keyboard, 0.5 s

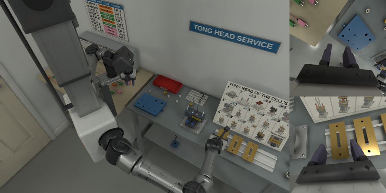R 362 1159 665, 43 65 63, 82 1 -57, 67. L -187 1010 1049, 0 100 0, 100 0 -9, 34. Base. Camera 1215, -6 74 67, 100 8 0

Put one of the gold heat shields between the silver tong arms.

R> f7
